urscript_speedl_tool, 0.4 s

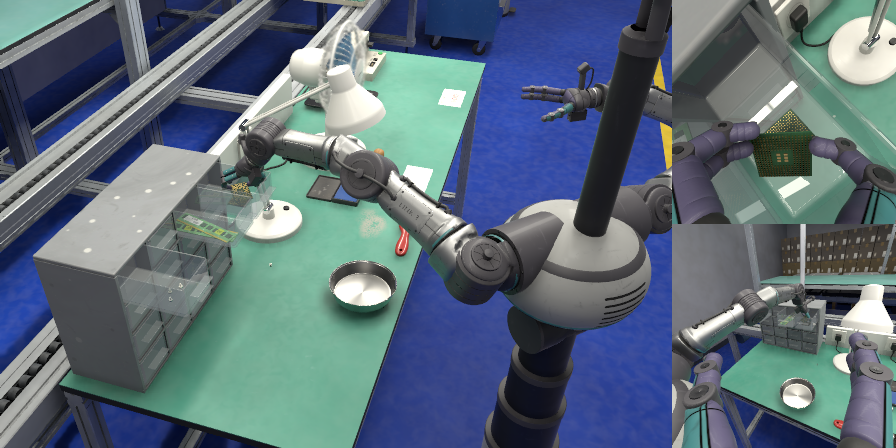R 368 556 1110, -99 7 -14, -14 -3 99, 83, tips 0 -50 96, 8 49 97, -8 49 97. L -198 757 1143, -42 84 34, 87 25 43, 32, tips 0 21 83, 8 -20 84, -8 -24 85. Camera 1022, 0 60 80, 100 0 0

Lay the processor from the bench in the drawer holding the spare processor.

speedl(in_tool([0.000, 0.000, 0.000, 0.00, 0.00, 0.00]), a=5) # right
rq_move(0) # right
set_thumb([0.000, 0.000, 0.000]) # right
set_index([0.000, 0.000, 0.000]) # right
set_middle([0.000, 0.000, 0.000]) # right
speedl(in_tool([-0.013, 0.012, 0.020, -0.01, -0.05, -0.01]), a=5) # left
rq_move(205) # left
set_thumb([0.000, 0.000, 0.000]) # left
set_index([0.000, 0.000, 0.000]) # left
set_middle([0.000, 0.000, 0.000]) # left
